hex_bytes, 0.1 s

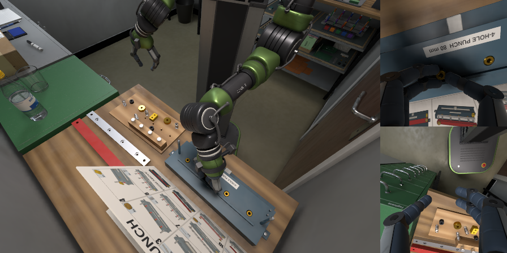R -179 501 682, 0 100 0, 96 0 -28, 42, tips 0 -30 146, 12 29 147, -12 29 146. L 61 566 204, 0 100 0, 46 0 -89, 5, tips 0 10 130, 12 -15 131, -12 -9 129. Base. Camera 604, 1 82 58, 100 -2 0

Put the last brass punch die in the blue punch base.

800800800800800800AA880080080080080080080080080081080D7F0800800800F98800800800800800800800800800800800800
